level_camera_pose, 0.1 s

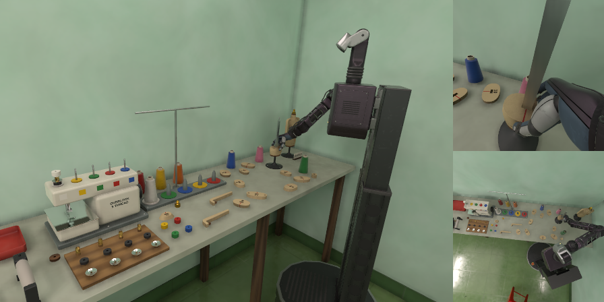R 339 501 1686, -40 87 -27, -59 -2 81, 34, tips 14 11 105, 14 78 106, 5 38 52, -9 36 47, -18 35 43. Base. Camera 625, 1 30 95, 100 -5 0
R585625672460587473441498581034t500500500i500500500m500500500r500500500l500500500 B500500500

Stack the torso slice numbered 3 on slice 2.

R585625672460588473441498581020t500501500i500499501
